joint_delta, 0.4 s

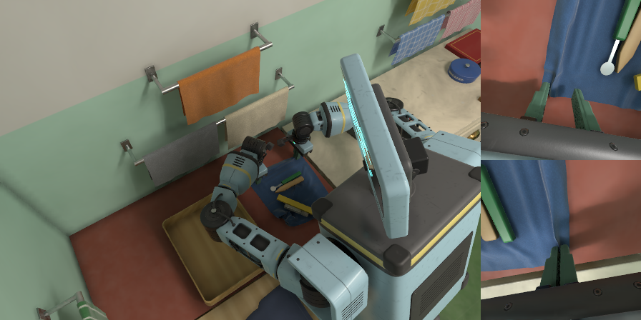R joints 88 32 -82 92 70 -86 -25, 503 -150 22, -1 0 -100, 100 -9 -1, 2. L joints 94 19 -86 82 -105 84 -33, 523 62 43, 0 -4 -100, -99 12 0, 35. Torso joints 444. Base. Camera -16 511 1220, 45 -32 -83, -61 -79 -3

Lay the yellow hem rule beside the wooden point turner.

R500500500499500500500498 L515553529628554519434509 B500500500
